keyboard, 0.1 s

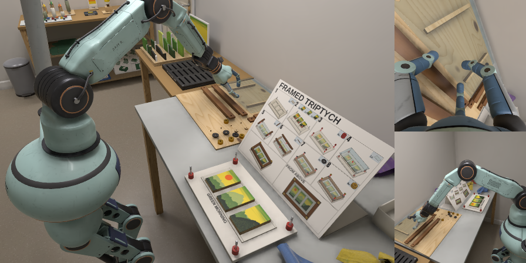R 179 599 1181, 64 72 27, 67 -35 -66, 64, tips 0 -54 146, 11 5 147, -47 27 147. Base. Camera 1478, 0 59 81, 100 1 0

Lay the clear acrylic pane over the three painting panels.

> f7
